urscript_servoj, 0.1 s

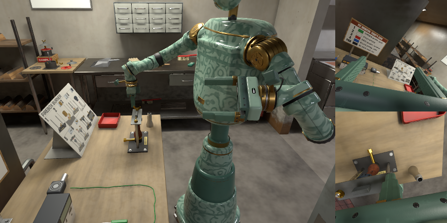R joints 42 44 -51 100 98 -118 -78, 423 -267 203, -1 0 -100, -33 -94 1, 0. L joints -15 46 49 121 -90 67 -32, 390 413 527, 83 -56 -7, -50 -78 37, 110. Torso joints 565. Base. Camera 691 843 757, -35 -81 -47, -92 40 1
servoj([0.7302, 0.7740, -0.8943, 1.7511, 1.7123, -2.0675, -1.3650]) # right
rq_move(255) # right
servoj([-0.2565, 0.8083, 0.8487, 2.1108, -1.5632, 1.1647, -0.5647]) # left
rq_move(0) # left
set_torso([0.565])
set_base([0.000, 0.000, 0.0000])

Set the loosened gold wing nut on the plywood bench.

servoj([0.7733, 0.7744, -0.9078, 1.7648, 1.7576, -2.1057, -1.3225]) # right
set_base([0.000, 0.000, 0.0005])
